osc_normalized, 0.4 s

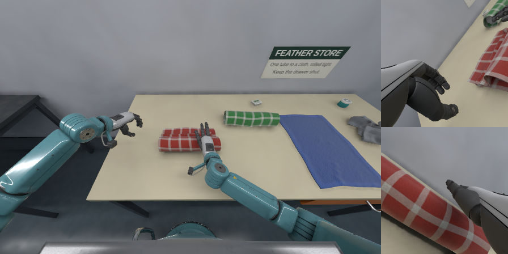R 499 -58 832, 54 11 -84, 84 -6 54, 29, tips 56 104 74, 27 143 97, 4 153 102. L 516 250 928, 23 -10 -97, -88 40 -25, 34, tips 15 -22 124, 21 -71 125, 4 -72 125. Base. Head 0 49. Camera 142 0 1372, 66 0 -75, 0 -100 0

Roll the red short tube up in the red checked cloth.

[0.000, -0.004, -0.081, 0.000, 0.000, 0.000, 0.39, 0.000, 0.000, 0.000, 0.000, 0.000, 0.000, 0.000, 0.000, 0.000, 0.000, 0.000, 0.000, 0.000, 0.000, 0.000, 0.28, 0.000, 0.000, 0.000, 0.000, 0.000, 0.000, 0.000, 0.000, 0.000, 0.000, 0.000, 0.000, 0.000, 0.000]
